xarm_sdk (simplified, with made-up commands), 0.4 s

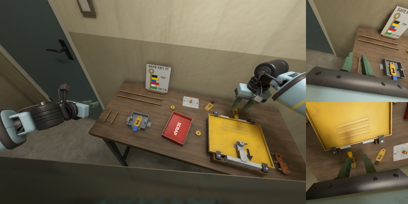R 518 -389 960, -1 0 -100, 21 98 0, 37. L 473 322 978, 78 -15 -60, -19 -98 -1, 26. Base. Camera 116 6 1421, 66 5 -75, 7 -100 0
right.set_servo_cartesian([517.6, -389.1, 959.6, 179.9, -0.4, 167.6])
right.set_gripper_position(284)
left.set_servo_cartesian([472.8, 322.2, 977.9, -179.4, -52.9, -11.4])
left.set_gripper_position(198)
base.move(0.0, 0.0, 0.0)

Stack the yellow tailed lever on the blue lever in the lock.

right.set_servo_cartesian([527.5, -428.7, 942.8, 180.1, -0.2, 167.6])
left.set_servo_cartesian([472.9, 322.3, 977.9, -179.4, -52.9, -11.4])
